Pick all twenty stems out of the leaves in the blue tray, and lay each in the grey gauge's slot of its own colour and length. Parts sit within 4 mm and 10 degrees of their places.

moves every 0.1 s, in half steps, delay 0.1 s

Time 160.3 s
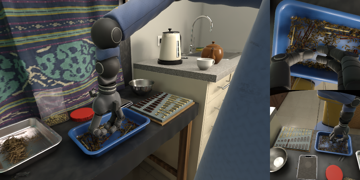C520 R470590377487599509561501580005t500486658i515513660m485514661e548455437

R500492497492588494500
R501490498491590495500e496522505
R501490498490590497500e502502501
R503490500490588497500e506484499
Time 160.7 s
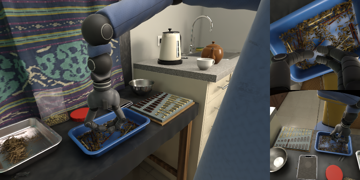C520 R470588377497600507598502521004t500486658i515513660m485513660e545459437

R503492500491582498500e511496506
R500492500492570501500e519516515
R501494498494552501500
R501496498496534502500
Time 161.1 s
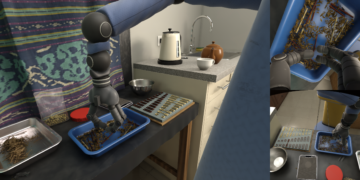C520 R471587377500600501594501465004t500486658i515513660m485513660e548458438

R500498497499516502500
hold
hold
hold
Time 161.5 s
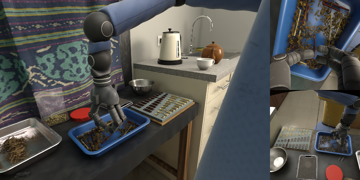C520 R471587377499600500589501455004t500486658i515513660m485513660e549460440

hold
hold
hold
hold
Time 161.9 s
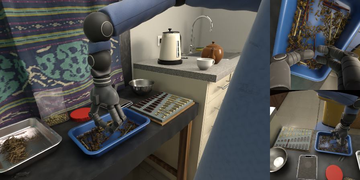C520 R471587377499600500590501456004t500486658i515513660m485513660e549460440

hold
hold
hold
hold
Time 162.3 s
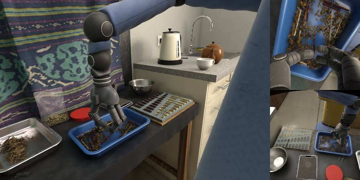C520 R471587377499600500590501456004t500486658i515513660m485513660e549460440

hold
hold
hold
hold
